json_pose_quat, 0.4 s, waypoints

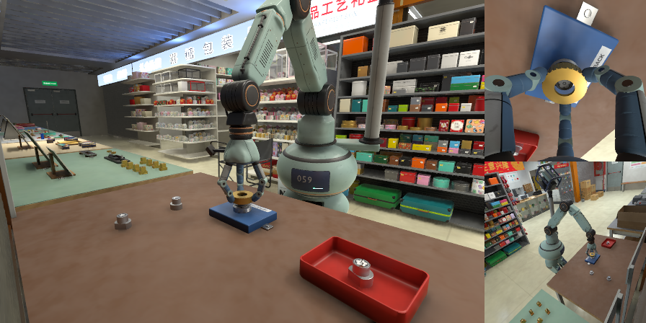R 442 -118 64, -1 0 -100, -87 50 1, 50, tips 0 -34 146, 28 16 145, -29 17 146. Base. Camera 1007 132 280, -90 -39 -20, -40 92 -1
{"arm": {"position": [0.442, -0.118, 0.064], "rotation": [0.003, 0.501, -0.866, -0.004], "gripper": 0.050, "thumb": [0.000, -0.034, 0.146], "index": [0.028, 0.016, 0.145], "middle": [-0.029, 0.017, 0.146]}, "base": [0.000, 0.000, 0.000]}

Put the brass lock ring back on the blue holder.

{"arm": {"position": [0.442, -0.118, 0.051], "rotation": [0.000, 0.501, -0.866, -0.001], "gripper": 0.035, "thumb": [0.000, -0.005, 0.134], "index": [-0.007, -0.004, 0.125], "middle": [0.006, -0.006, 0.125]}}
